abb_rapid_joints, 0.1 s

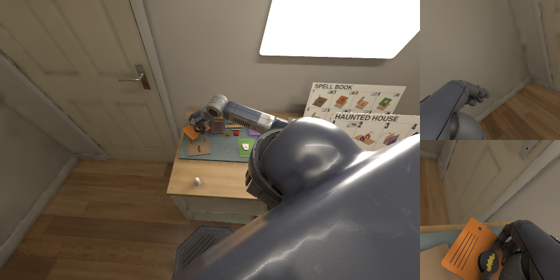R joints 77 64 -91 99 52 -58 22, 505 -333 78, -1 2 -100, 100 4 -1, 17, tips 17 24 107, 17 68 108, 6 45 63, -10 42 56, -22 41 51. L joints 96 47 -25 136 68 -110 27, 310 392 299, 35 -11 -93, -84 -48 -25, 96, tips 15 12 123, 21 -106 124, 4 -106 125, -13 -107 122, -28 -104 102. Torso joints 573. Base. Head -41 52. Camera 89 -50 627, 46 -41 -79, -66 -75 0
T_ROB_R: MoveAbsJ [77.4,64.2,-90.8,98.5,52.5,-58.2,21.7], vmax, fine, tool0;
T_ROB_R: g_MoveTo 17.1;
T_ROB_R: Set_thumb [17.1,24.2,106.6];
T_ROB_R: Set_index [17.1,67.8,107.7];
T_ROB_R: Set_middle [6.1,44.7,63.0];
T_ROB_R: Set_ring [-10.0,42.0,56.2];
T_ROB_R: Set_little [-21.7,41.3,51.0];
T_ROB_L: MoveAbsJ [96.0,46.5,-24.6,136.3,68.3,-110.1,27.1], vmax, fine, tool0;
T_ROB_L: g_MoveTo 96.0;
T_ROB_L: Set_thumb [15.0,12.0,123.1];
T_ROB_L: Set_index [21.1,-105.6,124.2];
T_ROB_L: Set_middle [4.0,-106.2,125.3];
T_ROB_L: Set_ring [-12.6,-106.9,121.5];
T_ROB_L: Set_little [-28.2,-104.4,102.2];
Set_torso [572.7];
Set_base [0.0,0.0,0.0];
Set_head [-41.3,51.7];

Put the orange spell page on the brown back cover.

T_ROB_R: MoveAbsJ [77.9,60.1,-92.1,106.9,38.0,-69.1,43.3], vmax, fine, tool0;
T_ROB_R: g_MoveTo 1.6;
T_ROB_R: Set_thumb [17.4,28.4,104.4];
T_ROB_R: Set_index [18.3,60.4,105.2];
T_ROB_R: Set_middle [6.1,44.8,62.9];
T_ROB_R: Set_ring [-10.5,41.5,56.7];
T_ROB_R: Set_little [-21.0,40.6,51.6];
T_ROB_L: MoveAbsJ [96.0,46.5,-24.7,136.3,68.2,-110.0,27.0], vmax, fine, tool0;
Set_base [0.1,0.0,0.0];
Set_head [-41.2,51.7];
